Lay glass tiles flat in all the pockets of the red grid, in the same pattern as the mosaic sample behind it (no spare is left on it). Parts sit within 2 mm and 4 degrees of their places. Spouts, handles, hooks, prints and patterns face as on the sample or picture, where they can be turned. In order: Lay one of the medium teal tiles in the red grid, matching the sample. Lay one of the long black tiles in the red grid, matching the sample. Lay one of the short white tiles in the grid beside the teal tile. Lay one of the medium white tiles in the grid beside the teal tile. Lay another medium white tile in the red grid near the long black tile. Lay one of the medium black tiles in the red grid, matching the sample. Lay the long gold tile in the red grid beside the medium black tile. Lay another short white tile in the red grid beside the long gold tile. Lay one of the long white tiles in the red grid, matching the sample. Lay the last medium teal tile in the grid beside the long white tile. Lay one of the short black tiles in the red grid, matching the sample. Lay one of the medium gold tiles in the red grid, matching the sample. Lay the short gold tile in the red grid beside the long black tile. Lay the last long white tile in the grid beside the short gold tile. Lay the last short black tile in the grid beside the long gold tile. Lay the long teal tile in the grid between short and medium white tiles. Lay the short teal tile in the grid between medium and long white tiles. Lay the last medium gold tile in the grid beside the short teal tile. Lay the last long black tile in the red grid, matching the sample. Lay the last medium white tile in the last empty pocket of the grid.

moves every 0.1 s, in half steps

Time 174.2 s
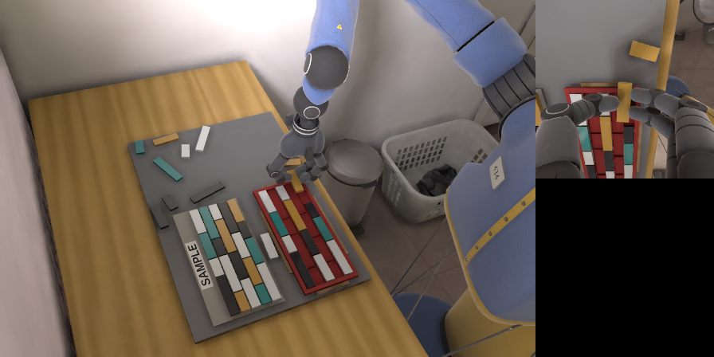C549 R541745460500600501594500535014t500480659i515517660m485517660e562618556

R528510475500488500500
R515506486498494499500
R506500493
R503498497
hold
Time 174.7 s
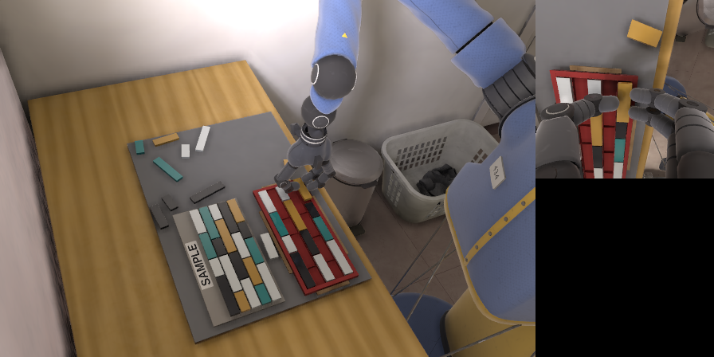C549 R545747456500600500591500540014t500480659i515517660m485517660e560618553

hold
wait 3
R501502498e502500501
R501506498
R501506496500502500500
R503506497
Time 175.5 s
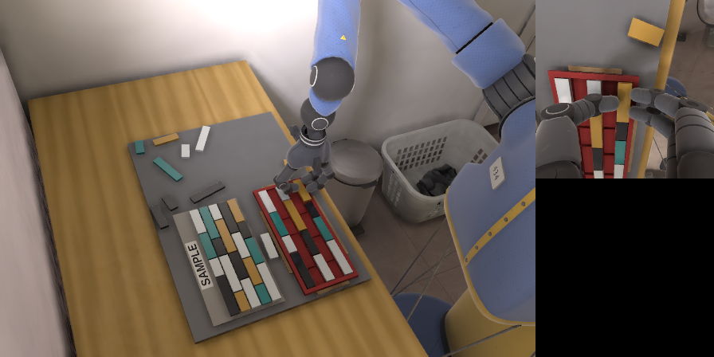C549 R545749456500600500592500540014t500480659i515517660m485517660e559618553

R502506499
hold
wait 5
Rt500502499i500498499m500498499
Rt500499500i500499500m500499500
Rt500498500i500502500m500502500
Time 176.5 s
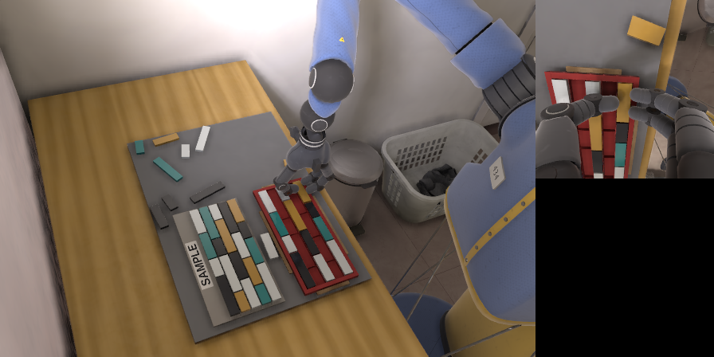C549 R545750456501600500592500539014t500480659i515517660m485517660e559619553

Rt500498500
Rt500499500i500503500m500503500
hold
R502494499t500497500i500504500m500504500
R502486499
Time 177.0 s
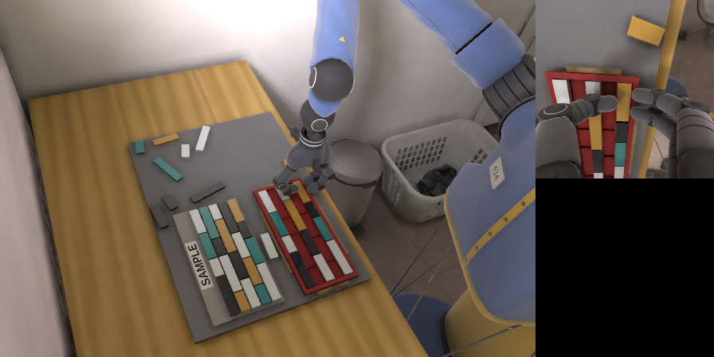C549 R545749456501600500592500539021t500477659i515521660m485521660e559619553

R502476499500496500500t500498500
R499468502500492500500
R500470508502486501500
R500480515502478501500
R497488516500470500500e519498522
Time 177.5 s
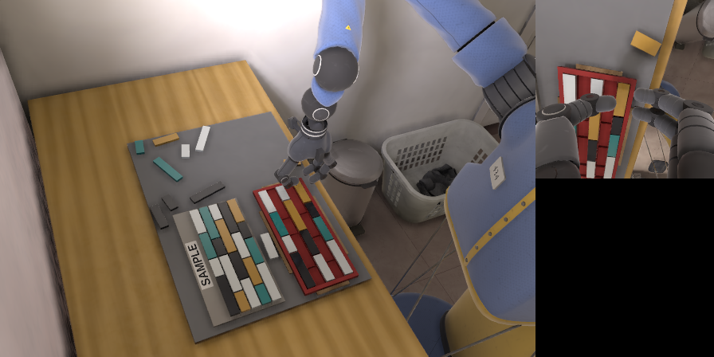C549 R544743459500600500585500552024t500476659i515522660m485522660e563616555

R496494520500466500500e518502524
R498498522500464500500e518506524
R498498522500464500500e517508526
R498498522500466500500e518508524
R498498522500464500500e518506524
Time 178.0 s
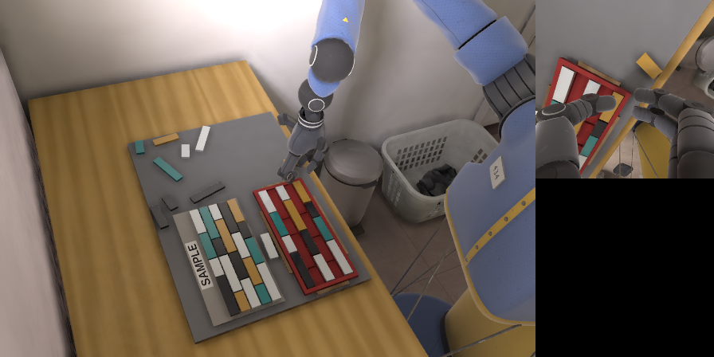C549 R543743465501600500564500577024t500476659i515522660m485522660e567616561

R498498520500464500500
R496496520499464502500
R498498522502464501500
R498498522502464501500
R498498522500464500500
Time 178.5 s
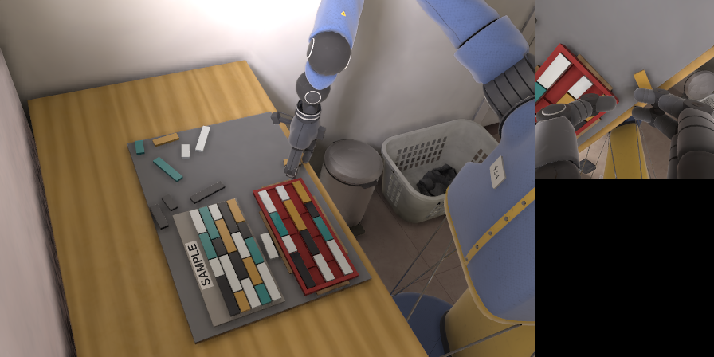C549 R542743471500600500533500594024t500476659i515522660m485522660e572617566

R498496522500464500500e522506523
R498498522500466500500e521504521
R496500522500466500500e517508520
R496506522500466500500e515512521
R498510520502466501500
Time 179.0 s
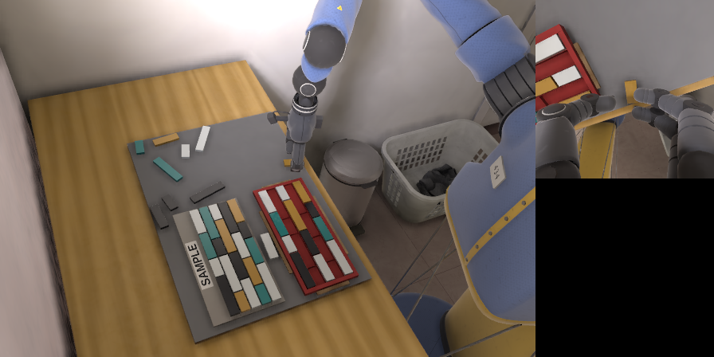C549 R541744478501600500500500600024t500476659i515522660m485522660e576619571

R499512516501470502500
R499512512500478500500
R500512508500486500500
R501508504500492500500
R502504501500496500500
